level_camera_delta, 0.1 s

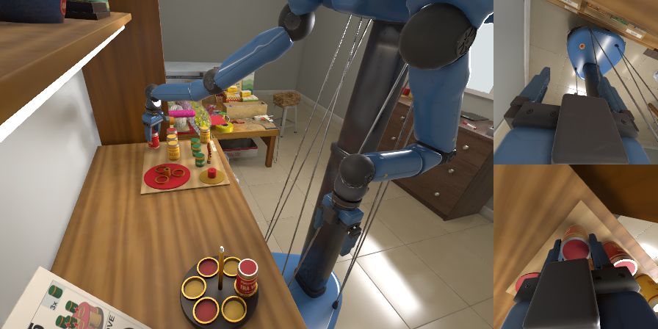R -427 561 1120, -16 99 6, 35 0 94, 50. L 277 514 477, 0 100 0, -45 0 89, 94. Base. Camera 645, 4 53 85, 100 -8 0

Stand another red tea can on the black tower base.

R506483485500497500487 L500500500 B500500500
